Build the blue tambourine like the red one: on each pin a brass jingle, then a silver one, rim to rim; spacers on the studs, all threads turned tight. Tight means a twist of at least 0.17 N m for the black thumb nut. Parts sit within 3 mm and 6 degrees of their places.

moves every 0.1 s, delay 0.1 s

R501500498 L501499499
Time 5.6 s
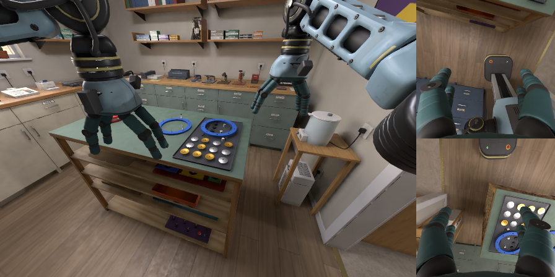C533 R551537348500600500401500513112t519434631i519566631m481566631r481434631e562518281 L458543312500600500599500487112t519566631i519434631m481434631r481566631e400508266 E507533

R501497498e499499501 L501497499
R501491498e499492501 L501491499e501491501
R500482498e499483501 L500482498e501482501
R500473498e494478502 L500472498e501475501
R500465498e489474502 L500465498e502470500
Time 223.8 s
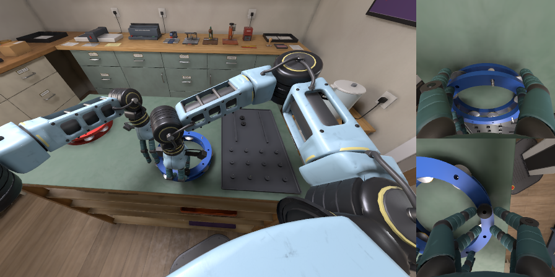C549 R476611310500600500499500400027t518478631i519521631m481516629r481483629e547539329 L451613339521598496521500598112t519566631i519434631m481434631r481566631e410549271 E474549

R505500489500419500500m500504501r500496501 Lm500525506
R508500490500419500500
R510500492500419499500
R511500495500419499500 Lr500481505
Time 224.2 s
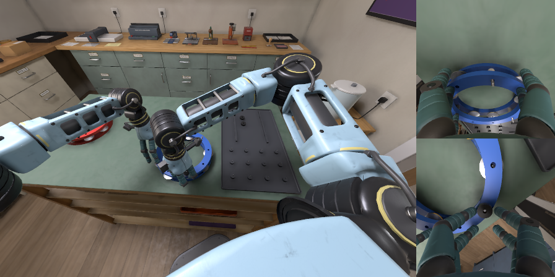C549 R478611306500600500583500444028t518478631i519522631m481521631r481479631e549541330 L451613339521598496521500598112t519566631i519434631m481434631r481565630e410549271 E474549

R512500497500419499500m500501500r500499500e511503501
R512501500500419500500e512502500
R513501503500419500500e515502500 Lr500482506
R511500506500419500500e514503500
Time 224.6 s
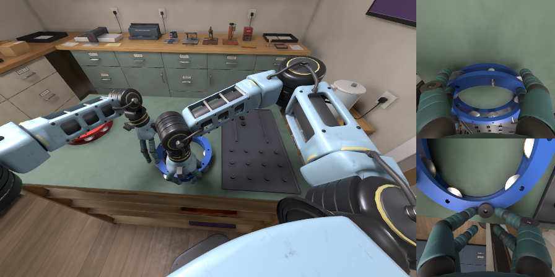C549 R481611305500600501596500527028t518478631i519522631m481522631r481478631e552542330 L451613339521598496521500598112t519566631i519434631m481434631r481565631e410549271 E474549

R510500508500419499500e513503500
R508500510500419499500e512504500 Lm500524506
R506501511500419499500e510504500
R503500512500419500500e509505500
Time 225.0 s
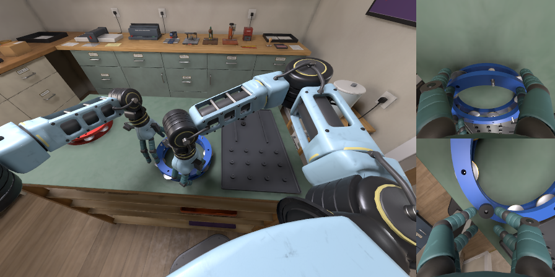C549 R484611308500600501541499591028t518478631i519522631m481522631r481478631e556543330 L451613339521598496521500598112t519566631i519434631m481434631r481566631e410549271 E474549

R501500513500419500500e507503500
R498500513500419500500e503503500 Lr500482505
R496500512500419499500e500503501
R493501511500419499500e496503501
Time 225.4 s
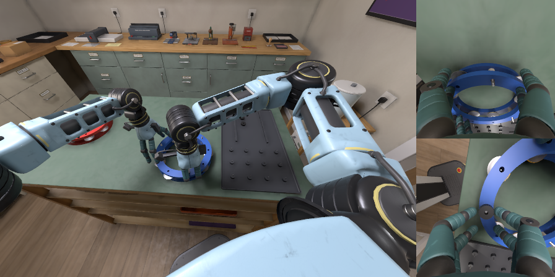C549 R484611311500600501467499594028t518478631i519522631m481522631r481478631e557544330 L451613339521598496521500598112t519566631i519434631m481434631r481565631e410549271 E474549

R491500509500419499500e492503501 Lr500483505
R489501507500419500500e491504501 Lm500523506
R488500505500423500500e490503501
R491501503500443500500
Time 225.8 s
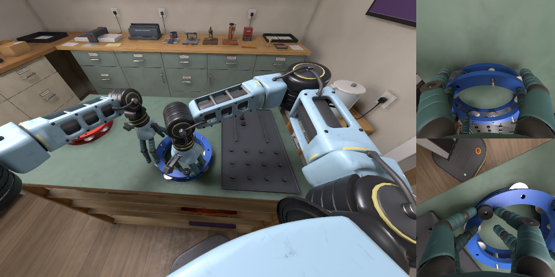C549 R482611314500600500407500536028t518478631i519522631m481522631r481478631e556545330 L451613339521598496521500598112t519566631i519434631m481434631r481566631e410549271 E474549

hold
R498500501500486500500
hold
hold
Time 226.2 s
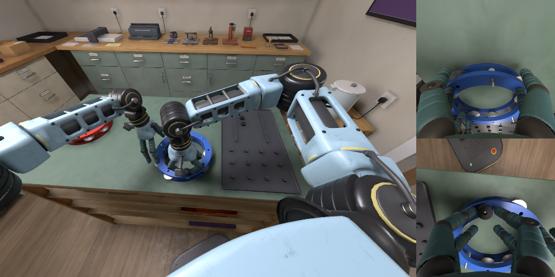C549 R480611314500600500400500498028t518478631i519522631m481522631r481478631e554545331 L451613339521598496521500598112t519566631i519434631m481434631r481566631e410549271 E474549

hold
R500501501t500505500i500496500m500496500r500504500 Lr500484504
R500502501500501500500
R500502501500503500500i500496500m500496500r500504500 Lm500522505
R501501500500508500500t501500500i500496500m500496500r500504500
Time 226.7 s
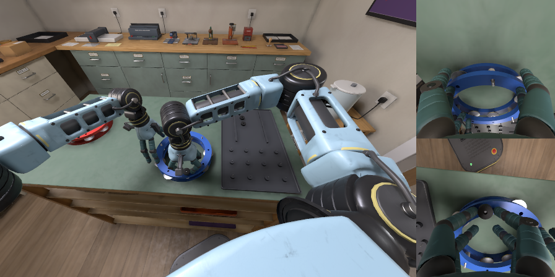C549 R480611314500600500400500498022t518481631i519519631m481519631r481481631e554545331 L451613339521598496521500598112t519566631i519434631m481434631r481565631e410549271 E474549

R504501500500528500500t500502499i500497499m500497499r500503499
R508501498500550500500t500508498i500490497m500491497r500509497
R510501497500567500500t500513495i500483493m500485493r500515493e509497499
R511500494500576500500t500513495i500482492m500484493r500516493e509496499
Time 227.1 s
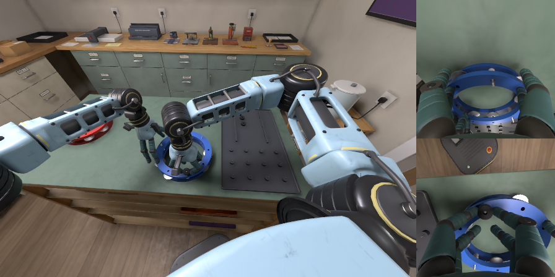C549 R482611314500600501404500529019t518483631i519518631m481513629r481487629e556545330 L451613339521598496521500598112t519566631i519434631m481434631r481566631e410549271 E474549

R509500492500579500500t500513495i500480492m500488495r500512495e506496499 Lr500485505
R507500490500581500500e506497500
R505500489500581500500t500512496e503497500
R503500488500581501500e498497499
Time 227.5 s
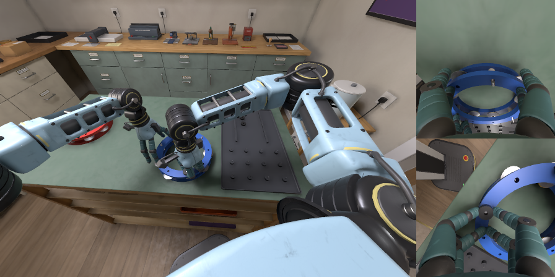C549 R484611312500600501449499586017t518484630i519517630m481506626r481494626e557544330 L451613339521598496521500598112t519566631i519434631m481434631r481566631e410549271 E474549

R500500488500581501500e497497500 Lm500521505
R497500488500581500500e492496500
R494500489499581500500e489495500
R492500490499582500500
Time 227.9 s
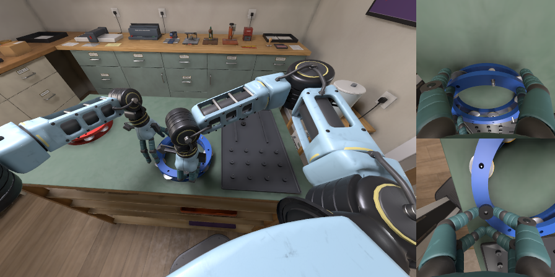C549 R484611308500600501542499591017t518484630i519518631m481506627r481494627e555543330 L451613339521598496521500598112t519566631i519434631m481435631r481566631e410549271 E474549

R490500492500582501500
R489500494500581501500 Lr500485504
R488500497500581501500
R488500499500581500500
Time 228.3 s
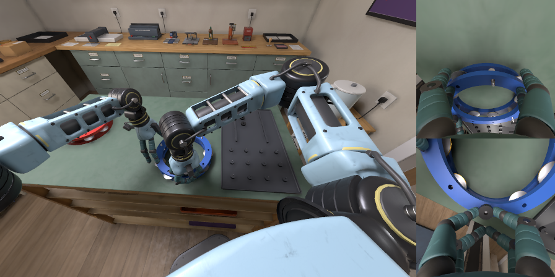C549 R481611305500600501597500526017t518484630i519518631m481506627r481494627e552542330 L451613339521598496521500598112t519566631i519434631m481434631r481566631e410549271 E474549

R488500502500581500500e487495499 Lm500521505
R488500504500581500500
R490500507500581500500 Lr500486504
R491500509500581501500 Lm500521506
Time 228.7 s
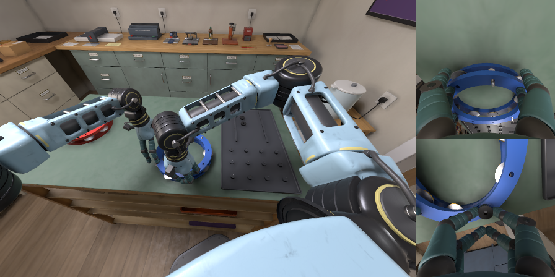C549 R478611306500600500588500452017t518483631i519517631m481506627r481494627e549541330 L451613339521598496521500598112t519566631i519434631m481434631r481565631e410549271 E474549

R494500511500582501500
R496500512500582501500e500495499 Lm500520506
R499501512500582500500
R501501513500581500500 Lr500487504
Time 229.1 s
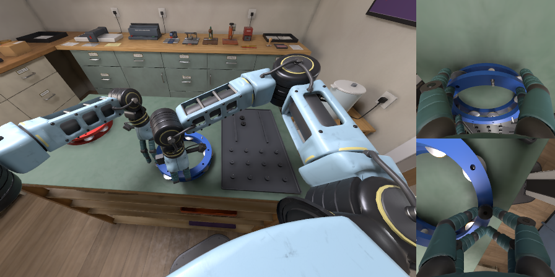C549 R476611309500600500520500402017t518483631i519517630m481506627r481494627e548540330 L451613339521598496521500598112t519566631i519434631m481434631r481565631e410549271 E474549

R504500512500581500500
R506500511500577500500
R505500508500557500500
R503501504500534500500 Lm500520505
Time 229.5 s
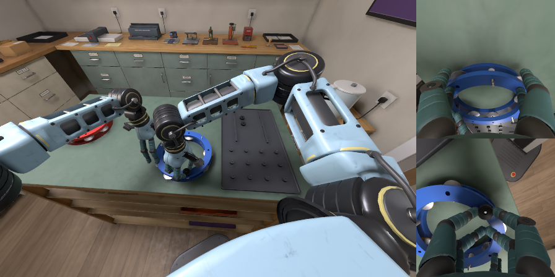C549 R477611313500600500438500421017t518483631i519517631m481506627r481494627e549539330 L451613339521598496521500598112t519566631i519434631m481434631r481565631e410549271 E474549

hold
R500500501 Lr500487504
hold
Lr500488504
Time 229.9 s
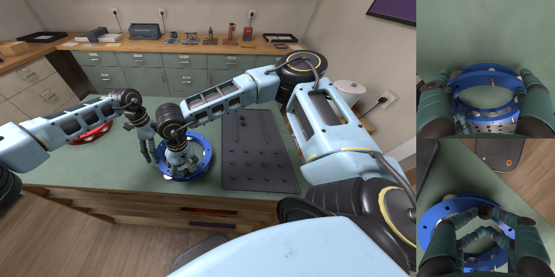C549 R478611314500600500418500443017t518483631i519517631m481506627r481494627e550539330 L451613339521598496521500598112t519566631i519434631m481434631r481566631e410549271 E474549

Rt500510497i500486495m500495498r500505498
Rt500503499i500495498m500498499r500502499
R499500500500499500500t500499500i500501500m500501500r500499500
R499500500500497500500t500497500i500503500m500503500r500497500
R498500500500492500500t500496500i500504500m500504500r500496500
R497500497500472500500e497500500 Lm500519504
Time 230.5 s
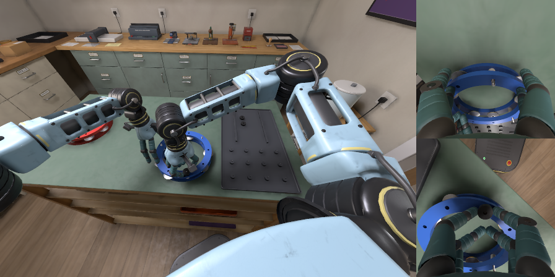C549 R477611314500600501420500441023t518480631i519519631m481509627r481491627e550539330 L451613339521598496521500598112t519566631i519434631m481435631r481566631e410549271 E474549

R495500494500450500500i500501500m500504501r500496501
R494500491500433500500i500501500m500508502r500492502 Lm500518504
R495501489500424500500m500509503r500491503 Lm500518505
R498501488500421499500m500509503r500491503e493502500
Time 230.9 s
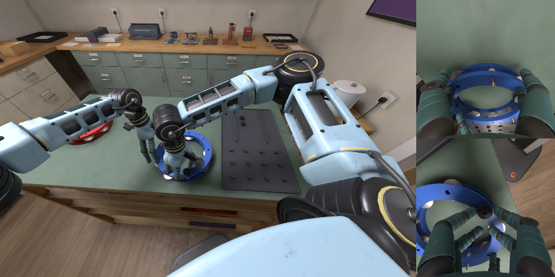C549 R476611311500600501467500406027t518478631i519521631m481515629r481485629e548540330 L451613339521598496521500598112t519566631i519434631m481435631r481566631e410549271 E474549

R500500488500419499500
R503500488500419499500m500504501r500496501
R505500489500419500500r500498501
R508501491499419500500
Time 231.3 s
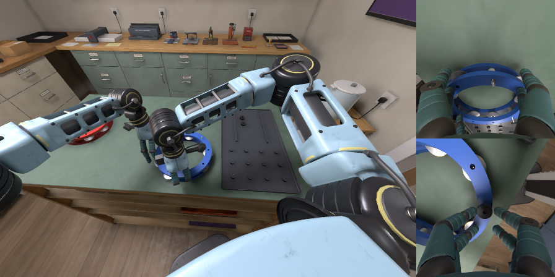C549 R476611308500600501541501409027t518478631i519522631m481521630r481479630e547540330 L451613339521598496521500598112t519566631i519434631m481434631r481566631e410549271 E474549

R510501493499419500500
R511500495500419500500r500499500e509501500 Lm500518506
R512500497500419500500
R513500500500419500500
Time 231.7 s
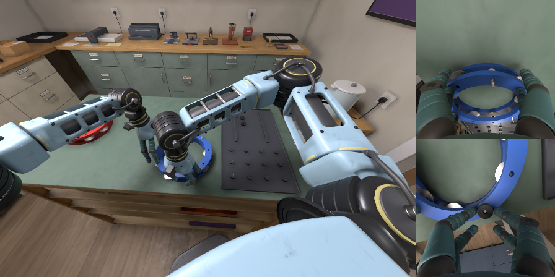C549 R479611305500600500599500483027t518478631i519522631m481522630r481478631e550542330 L451613339521598496521500598112t519566631i519434631m481434631r481566631e410549271 E474549

R513500503500419499500 Lm500517505
R512500506500419499500
R510501508500419499500e512503500
R508501510500419500500e511502499 Lr500489504
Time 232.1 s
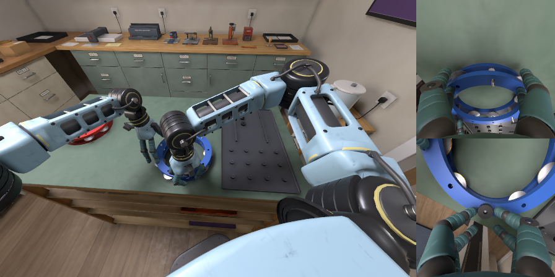C549 R483611306500600500576500565027t518478631i519522631m481522630r481478631e554543330 L451613339521598496521500598112t519566631i519434631m481434632r481566631e410549271 E474549

R506501511500419500500e509502499
R503500512500419500500e509503500
R501500513500419500500e506504500
R498500513500419500500e502503500
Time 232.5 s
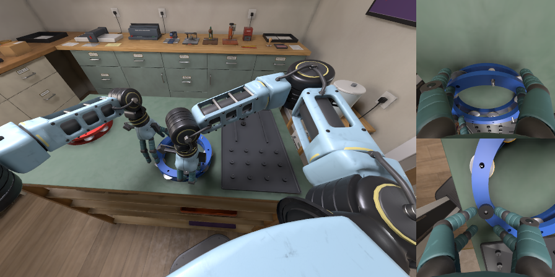C549 R485611310500600500500500600027t518478631i519522631m481522630r481478631e557544330 L451613339521598496521500598112t519566631i519434631m481434632r481566631e410549271 E474549

R496500512500419499500e498501500 Lm500516504
R493500511500419499500
R491500510500419499500
R489500507500419500500 Lr500489503
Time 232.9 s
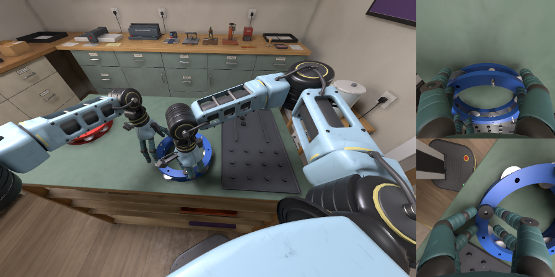C549 R483611313500600500423500564027t518478631i519522631m481522630r481478631e556544330 L451613339521598496521500598112t519566631i519434631m481435631r481566631e410549271 E474549

R488500505500423500500 L500510500
R491501503500443500500
R494501501500466500500
hold
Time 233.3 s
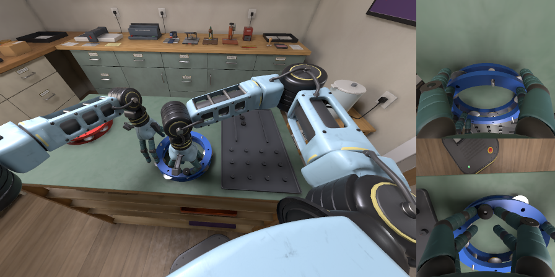C549 R480611314500600500400500501027t518478631i519522631m481522630r481478631e554546330 L451613339521598496521500598112t519566631i519434631m481434631r481566631e410549271 E474549

hold
R500500501 Lr500490503
Lm500516505
hold
Rt500505500i500496500m500496500r500505500
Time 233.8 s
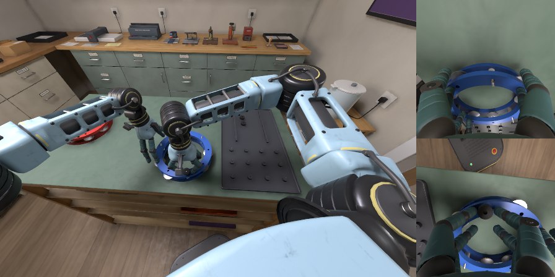C549 R480611314500600500400500497027t518478631i519522631m481522630r481478631e554546331 L451613339521598496521500598112t519566631i519434631m481434631r481566631e410549271 E474549

R500500500500501500500 Lr500490504
R500500500500502500500t500505500i500496500
R501500500500503500500t501500500i500496500m500496501r500504500
R501500500500508500500t500503499i500497499m500498500r500503499 Lr500491503
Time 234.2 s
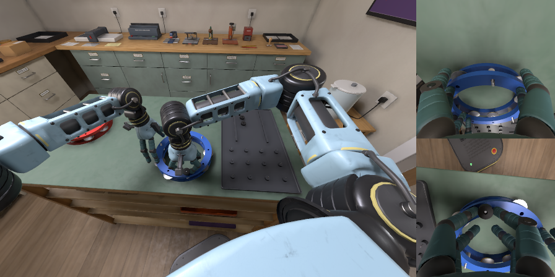C549 R480611314500600500400500499021t518481631i519519631m481518631r481482631e554546331 L451613339521598496521500598112t519566631i519434631m481434631r481566631e410549271 E474549

R504500500500527500500t500508497i500489496m500491497r500510496e505496500
R508500499500550500500t500513495i500483493m500485493r500516493e506495499 Lm500515504
R510500497500568500500t500513495i500481492m500484493r500516493e509495499
R510500494500576500500t500513495i500480492e509496499
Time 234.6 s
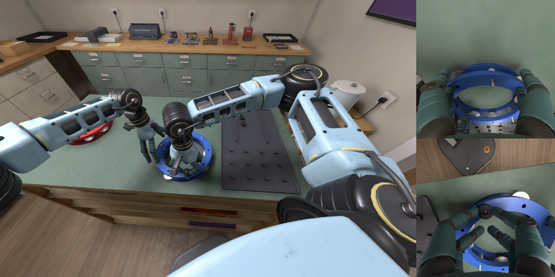C549 R482611314500600501404500529018t519483630i519518631m481508627r481493627e555546330 L451613339521598496521500598112t519566631i519434631m481434631r481566631e410549271 E474549

R509500492500579500500r500507497e506496499
R507500490500581501500
R505500489500581501500 Lm500515505
R503500488500581501500
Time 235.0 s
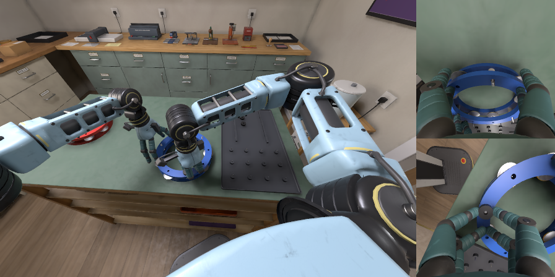C549 R485611311500600501469499595017t518484630i519517631m481506627r481494626e557544330 L451613339521598496521500598112t519566631i519434631m481434631r481566631e410549271 E474549

R500500488499581500500e496497500
R497500488499581500500e492496500 Lr500492503
R494500489499582500500e489495500
R492500490500582500500
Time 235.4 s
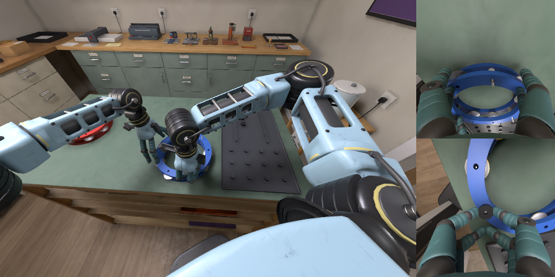C549 R484611308500600500543500590017t518484630i519517631m481506627r481495626e556544330 L451613339521598496521500598112t519566631i519434631m481434631r481566631e410549271 E474549

R490500492500582500500
R489500494500581501500
R488500497500581501500
R488500499500581501500e487495499 Lm500514504
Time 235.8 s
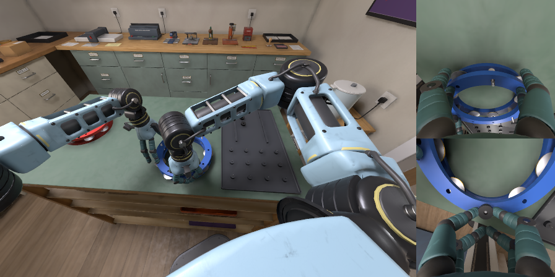C549 R481611305500600500599500515017t518484630i519517631m481506627r481495626e552543330 L451613339521598496521500598112t519566631i519434631m481434631r481566631e410549271 E474549

R488500502500581500500
R488500505500581500500
R490500508500581500500
R492500509500582500500
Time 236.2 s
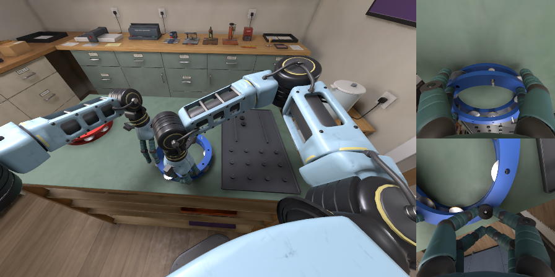C549 R477612306500600500575500434017t518483630i519517631m481506627r481495626e548541330 L451613339521598496521500598112t519566631i519434631m481434631r481566631e410549271 E474549

R494500511500582500500e497495499 Lr500493502
R496500512500582500500e499494499
R499500513500581501500e503495499
R502500513500581500500e505495499
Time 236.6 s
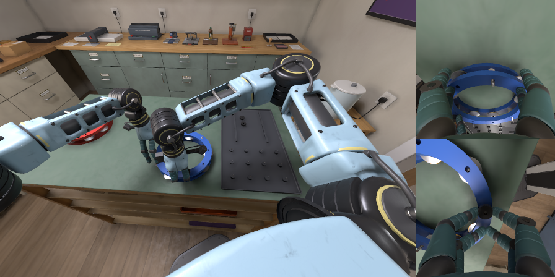C549 R476612310500600500497500400017t518483630i519517631m481506627r481495626e548540330 L451613339521598496521500598112t519566631i519434631m481434631r481566631e410549271 E474549

R504500512500581500500 Lr500493503
R506500510500577500500
R505500507500557500500
R503500504500534500500
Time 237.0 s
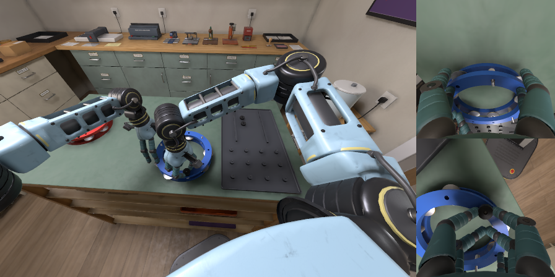C549 R477611313500600500425500433017t518483630i519517631m481506627r481495626e550539329 L451613339521598496521500598112t519566631i519434631m481434631r481566631e410549271 E474549

hold
Lm500513504
hold
hold
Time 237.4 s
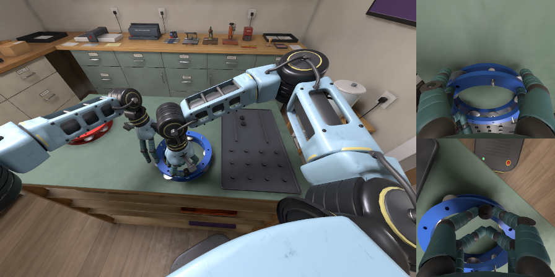C549 R478611314500600500417500444017t518483630i519517631m481506627r481495626e550539329 L451613339521598496521500598112t519566631i519434631m481434631r481566631e410549271 E474549

R500499500500499500500t500510497i500485494m500495498r500505498
Rt500503499i500495498m500498499r500502499
R499499500500497500500t500499500i500501500m500501500r500499500 Lr500493502
R499499500500492500500t500497500i500503500m500503500r500497500
R497499497500472500500t500496500i500504500m500504500r500496500
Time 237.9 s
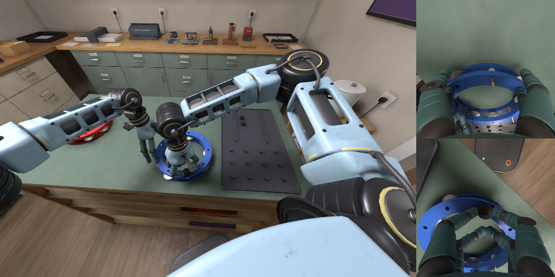C549 R478611314500600500418500442020t518482631i519518631m481508627r481493627e550538329 L451613339521598496521500598112t519566631i519434631m481434631r481566631e410549271 E474549

R495500494500450500500
R494500491500433500500t500499500m500504501r500496501
R495501489500424500500m500507502r500492502e491502500 Lm500512504
R497501488500421500500t501500500m500508503r500490503
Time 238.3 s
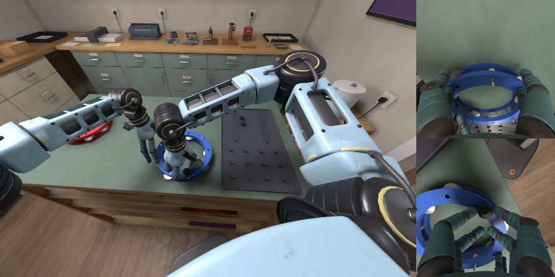C549 R476611312500600500448500415027t518479631i519522631m481511627r481490627e549539330 L451613339521598496521500598112t519566631i519434631m481434631r481566631e410549271 E474549

R500500488500419500500t500499500m500508503r500491503 Lr500494503
R503500488500419500500m500506502r500493502
R505500489500419500500
R508501491500419500500m500503501r500498501
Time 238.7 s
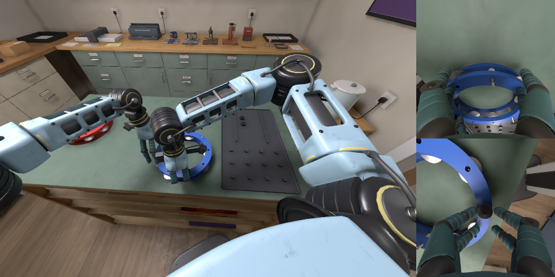C549 R476611308500600500541500409028t518478631i519522631m481520630r481480630e548541330 L451613339521598496521500598112t519566631i519434631m481434631r481566631e410549271 E474549

R509501492500419500500r500499501e507503501
R511500495500419500500e509500500
R512500497500419500500
R513500500500419500500
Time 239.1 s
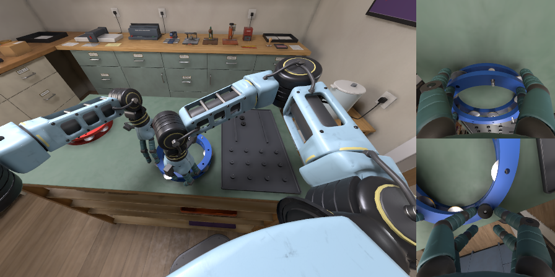C549 R479611306500600500593500462028t518478631i519522631m481522631r481478631e550542330 L451613339521598496521500598112t519566631i519434631m481434631r481566631e410549271 E474549

R513500502500419500500 Lr500494502
R512501505500419500500
R510501508500419500500
R508501510500419500500e510502499 Lm500511504
